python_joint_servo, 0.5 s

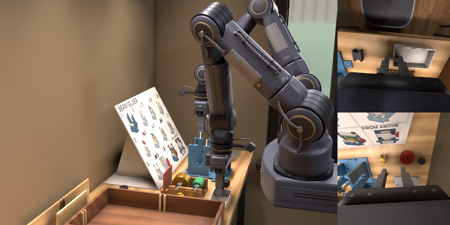R joints 7 29 -6 108 -26 41 6, 431 -298 113, 0 0 -100, 1 -100 0, 36. L joints -15 51 9 130 -75 27 -84, 299 71 25, 0 0 -100, 1 100 0, 22. Torso joints 531. Base. Camera 105 1397 552, 26 -94 -21, -96 -27 2
right.servo_j([0.121, 0.514, -0.111, 1.883, -0.445, 0.720, 0.109])
right.gripper.move(0.036)
left.servo_j([-0.265, 0.881, 0.161, 2.270, -1.304, 0.467, -1.469])
left.gripper.move(0.022)
torso.move(0.531)
base.move(0.000, 0.000, 0.000)

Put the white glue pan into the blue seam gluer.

right.servo_j([0.120, 0.514, -0.110, 1.882, -0.445, 0.721, 0.110])
left.servo_j([-0.274, 0.880, 0.152, 2.275, -1.323, 0.458, -1.447])
left.gripper.move(0.000)
